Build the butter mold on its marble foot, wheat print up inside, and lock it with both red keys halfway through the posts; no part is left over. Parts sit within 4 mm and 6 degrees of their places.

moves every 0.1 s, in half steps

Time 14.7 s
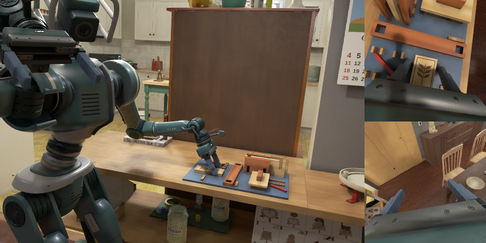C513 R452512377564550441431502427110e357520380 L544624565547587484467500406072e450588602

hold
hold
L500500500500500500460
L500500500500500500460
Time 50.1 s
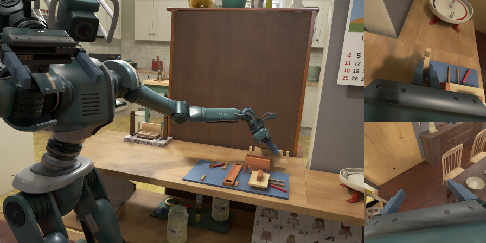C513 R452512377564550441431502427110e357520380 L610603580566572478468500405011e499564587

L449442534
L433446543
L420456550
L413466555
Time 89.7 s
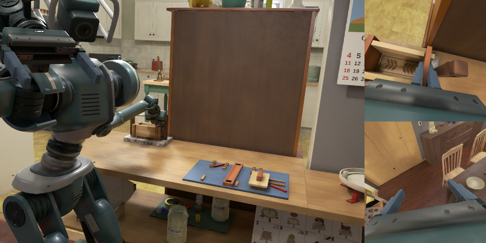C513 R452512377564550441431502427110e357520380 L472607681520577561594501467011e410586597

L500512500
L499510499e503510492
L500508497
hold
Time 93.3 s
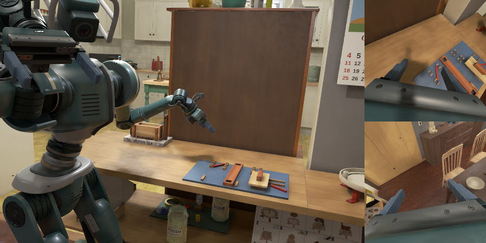C513 R452512377564550441431502427110e357520380 L537588605566571525535501406086e434580611

L567526417500528497500
L567526417500528497500
L567526417499528496500
L567524414499528496500
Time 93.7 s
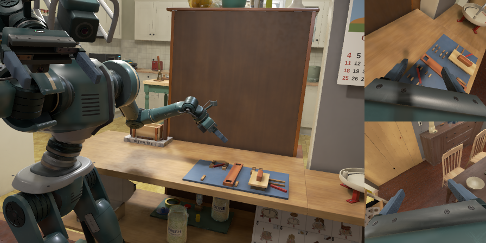C513 R452512377564550441431502427110e357520380 L552594586572569511515500401086e447579612

L567526414500528497500
L568526416500528497500
L567526417499528496500
L566526416499528496500
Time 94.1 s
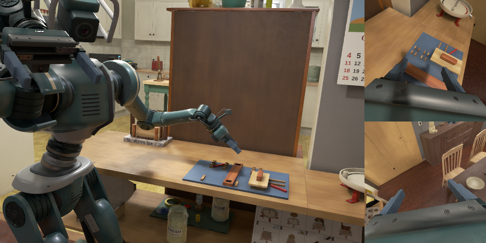C513 R452512377564550441431502427110e357520380 L566600568574567496495500400086e461579608

L563528416499528496500
L563528418499528496500
L557526424497524497500
L550524434499522499500
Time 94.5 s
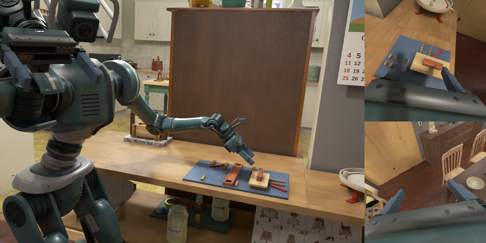C513 R452512377564550441431502427110e357520380 L579606551573566482476500403086e473582599

L540522447499518499500
L531518461499514499500
L520516475499508499500
L511512486499504499500
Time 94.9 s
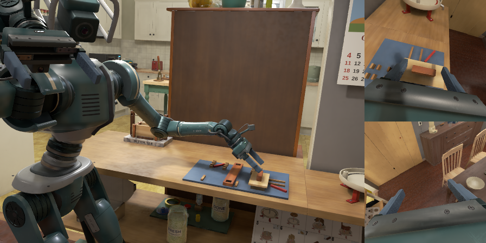C513 R452512377564550441431502427110e357520380 L585610544572565475468500405086e479583592

L504506493
L500502497
hold
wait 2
L500506500
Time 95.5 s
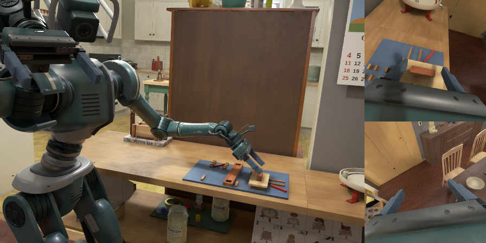C513 R452512377564550441431502427110e357520380 L585611543572565475467500405086e480583591

L500512500
L500522500
L500528500503500500500
L500528500
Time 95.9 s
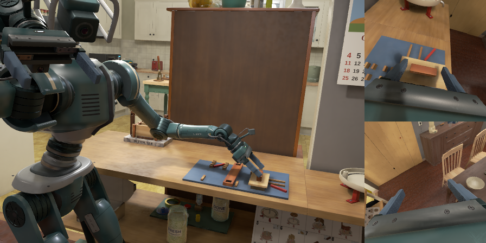C513 R452512377564550441431502427110e357520380 L585614543572565475467500405086e479585591

L501522499
L500516500
L500512500
hold
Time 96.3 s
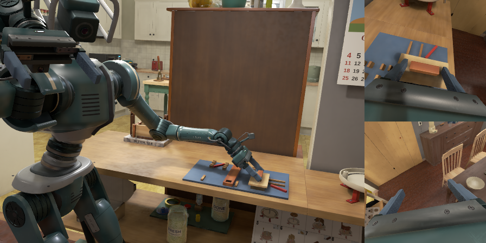C513 R452512377564550441431502427110e357520380 L585619543572565476467501405086e478586590

hold
L500500500500500500460
L500500500500500500460
L500500500500500500460
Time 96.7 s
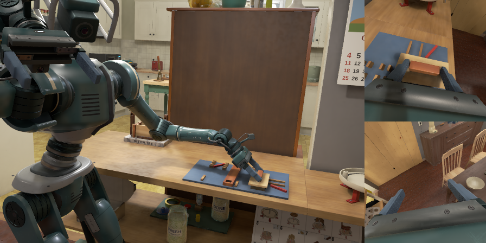C513 R452512377564550441431502427110e357520380 L585619543572565476467501406074e478586590

L500500500500500500460
L500500500500500500490
L500500500500500500490
L500500500500500500490
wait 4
L500492500
L499484501
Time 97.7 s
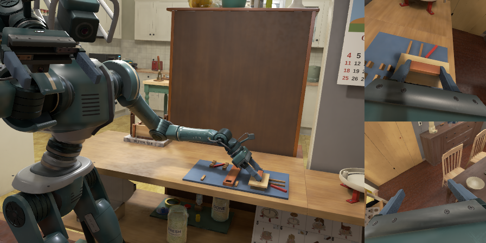C513 R452512377564550441431502427110e357520380 L585619543572565476467501406069e478586590

L494470508499498499500
L486464517500494500500
L471462534500490500500
L460464548500486500500
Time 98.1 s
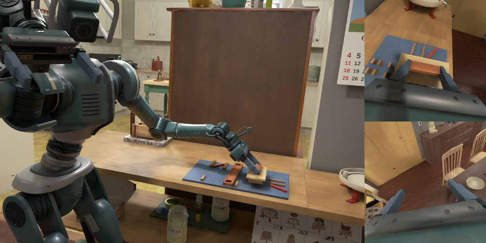C513 R452512377564550441431502427110e357520380 L582612547573565478471500404069e476584594

L449464562500482500500
L440464570500478500500
L434464579500476500500
L432466582500474500500
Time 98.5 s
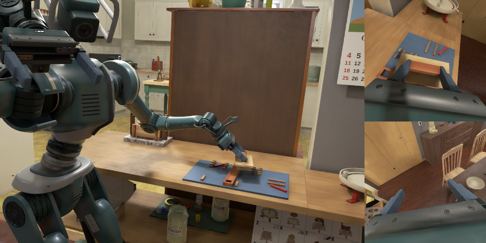C513 R452512377564550441431502427110e357520380 L569604562575565490486500401069e465580605

L430468583500474500500
L430470583500474500500
L430472583500474500500
L430472583500472500500
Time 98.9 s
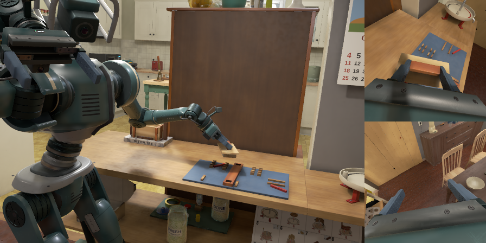C513 R452512377564550441431502427110e357520380 L554597579576565504505500400069e449578612

L429472584500472500500
L427474586500474500500
L427476586501474501500
L427476586501472501500
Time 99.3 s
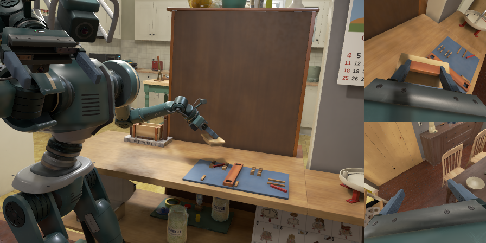C513 R452512377564550441431502427110e357520380 L539591597574565518524500403069e432579612

L427476586500472500500
L427476586501474499500e431500481
L426476584500474500500e435496483
L426476584500474500500e441496480
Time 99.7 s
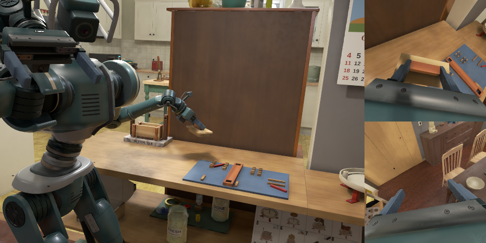C513 R452512377564550441431502427110e357520380 L523585615569565532542501409069e417579608

L426476584500472500500e446496477
L424478583501472501500e451494478
L424478583501474501500e455494480
L426478582500474500500e461494483
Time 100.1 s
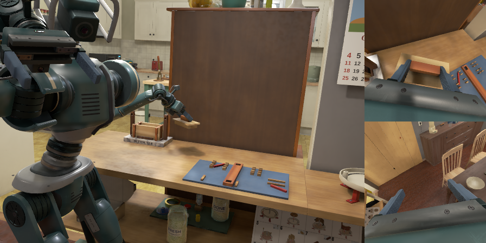C513 R452512377564550441431502427110e357520380 L509581630562565544557501418069e406578603

L424478583500474500500e465494484
L424480583500474500500e469492486
L424482583500472500500e473490487
L426482582503472500500
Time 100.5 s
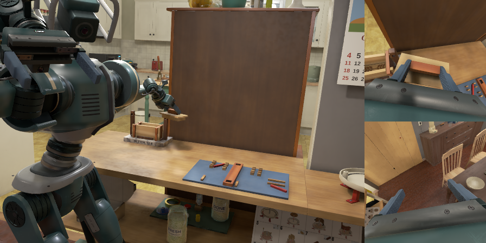C513 R452512377564550441431502427110e357520380 L490575651551565556574500432069e400576600

L424482583503474500500e493506487
L423484581500474500500e507516490
L423490581500472500500
L424494580500472500500
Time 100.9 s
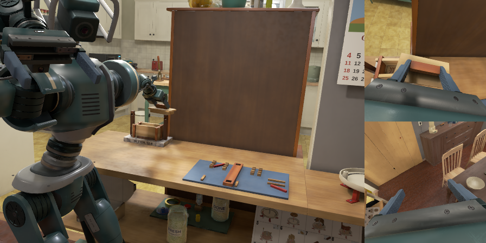C513 R452512377564550441431502427110e357520380 L474572668539565566586501448069e399578598

L426498576500476500500
L430506572501478501500
L443520559501480501500
L459534544501484499500
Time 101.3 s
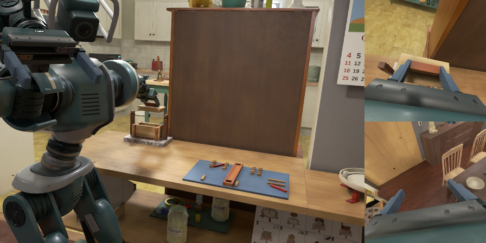C513 R452512377564550441431502427110e357520380 L459574683527565571593501463069e398576599

L477550522501492499500
L493562507
L500560500
L501550499
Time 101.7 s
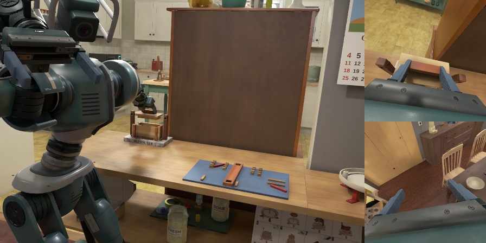C513 R452512377564550441431502427110e357520380 L455585686525564573594501467069e398581594

L500536497
L501522499
hold
L500502500
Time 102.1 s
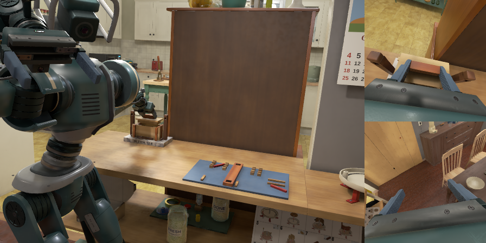C513 R452512377564550441431502427110e357520380 L456592686525564573594501467069e398583591

hold
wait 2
L500502497
L500506497
L501508499
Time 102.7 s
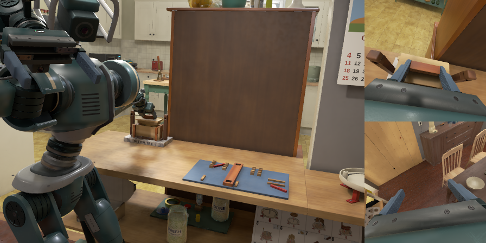C513 R452512377564550441431502427110e357520380 L456592686525564573594501467069e398583591

L500510500501500501500
L500510500
L500510500
L500510500
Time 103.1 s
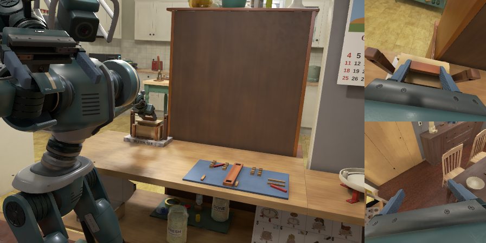C513 R452512377564550441431502427110e357520380 L456595686525564573594502467069e398584590

L500510500
L500510500
L500510497
L500510497
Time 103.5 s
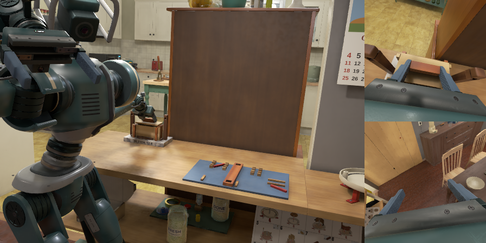C513 R452512377564550441431502427110e357520380 L455597686525564573594502467069e399585589

L500510500
L499508501
hold
hold
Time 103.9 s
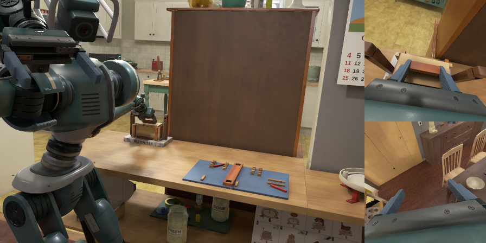C513 R452512377564550441431502427110e357520380 L456599686525564573594502466069e399586589

L500502500499498501510
L500502500499498501509
L500502500500500500500
hold
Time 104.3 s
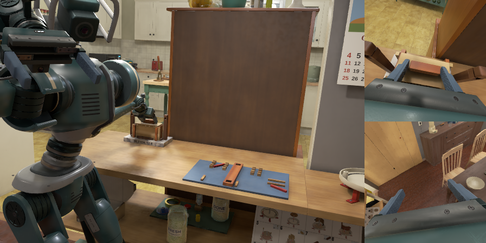C513 R452512377564550441431502427110e357520380 L455599686524564573594502467078e399586589

L500498500
L500490500
L503478500501502499500
L506460500
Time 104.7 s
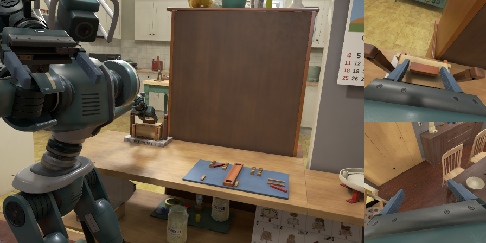C513 R452512377564550441431502427110e357520380 L456596686525564573594502466078e399585589

L513446499500500500500
L530436496497500500500
L548432492496500501500
L572440485494500503500
